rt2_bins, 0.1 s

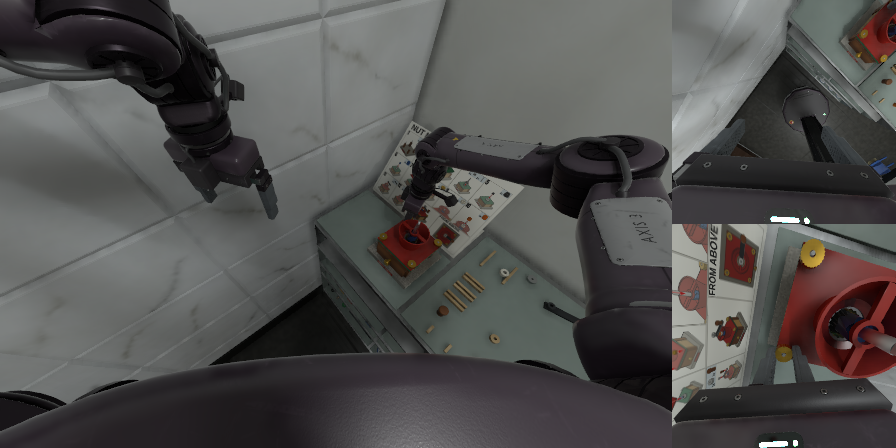R 585 -268 119, 0 0 -100, -81 59 0, 23. L 394 149 440, 0 0 -100, -34 -94 0, 110. Base. Camera 130 -3 743, 57 -2 -82, -4 -100 0

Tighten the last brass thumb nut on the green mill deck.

0 128 128 128 128 128 85 255 128 128 128 128 128 128 0 128 128 128
